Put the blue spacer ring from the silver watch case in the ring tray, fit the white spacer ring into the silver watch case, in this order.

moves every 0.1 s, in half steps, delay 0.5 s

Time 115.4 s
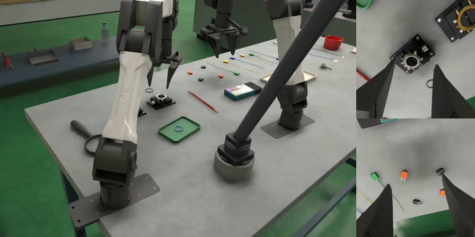C533 R548600510500600500416500446075 L488607456501600501402501521075

hold
hold
hold
hold
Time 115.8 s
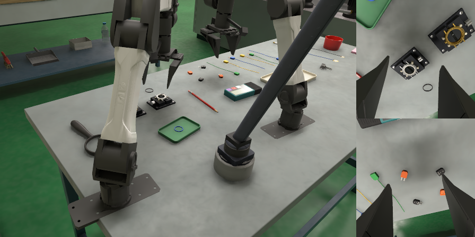C533 R548600510500600500416500446075 L486603449501600500402501521075

hold
hold
hold
hold
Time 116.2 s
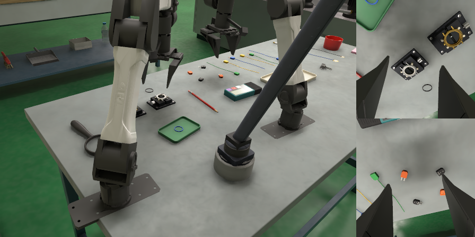C533 R548600510500600500416500446075 L486602448501600500402501521075

hold
hold
hold
hold
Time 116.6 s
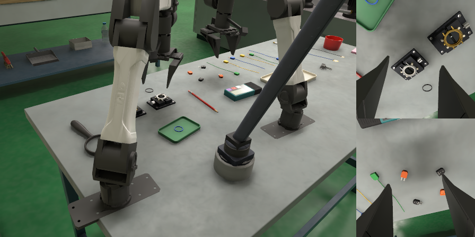C533 R548600510500600500416500446075 L486602448501600500402501521075

done
